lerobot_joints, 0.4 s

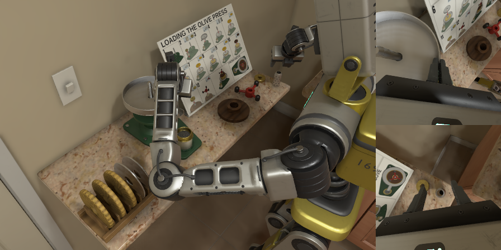R joints 50 96 -61 142 -127 91 109, 311 -422 102, 28 -47 -84, -86 -51 0, 58. L joints 66 27 -53 97 -107 83 -7, 509 27 160, 24 -50 -83, -91 -41 -2, 4. Torso joints 466. Base. Camera 35 668 827, 39 -58 -71, -83 -55 -1
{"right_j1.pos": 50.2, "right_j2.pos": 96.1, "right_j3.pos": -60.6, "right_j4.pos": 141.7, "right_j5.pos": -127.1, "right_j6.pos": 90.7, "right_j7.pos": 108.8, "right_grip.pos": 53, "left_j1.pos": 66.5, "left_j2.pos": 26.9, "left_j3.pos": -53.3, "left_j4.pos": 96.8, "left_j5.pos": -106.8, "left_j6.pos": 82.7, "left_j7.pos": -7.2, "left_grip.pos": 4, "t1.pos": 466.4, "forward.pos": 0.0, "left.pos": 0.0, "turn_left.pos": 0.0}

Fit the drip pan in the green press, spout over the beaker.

{"right_j1.pos": 50.3, "right_j2.pos": 96.1, "right_j3.pos": -60.6, "right_j4.pos": 141.8, "right_j5.pos": -127.1, "right_j6.pos": 90.7, "right_j7.pos": 108.8, "right_grip.pos": 53, "left_j1.pos": 62.0, "left_j2.pos": 27.9, "left_j3.pos": -55.1, "left_j4.pos": 97.4, "left_j5.pos": -110.2, "left_j6.pos": 78.5, "left_j7.pos": -8.7, "left_grip.pos": 0, "t1.pos": 466.3, "forward.pos": 0.0, "left.pos": 0.0, "turn_left.pos": 0.0}
